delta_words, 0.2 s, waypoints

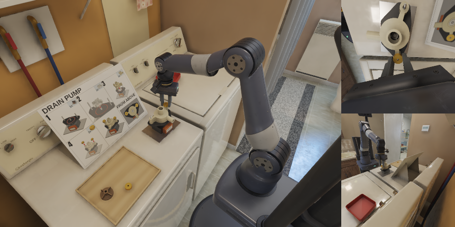R -25 640 746, 0 100 1, -96 0 27, 25. Camera 757, 0 69 73, 100 0 0

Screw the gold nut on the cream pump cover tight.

R right 0 ccw 3 close 25
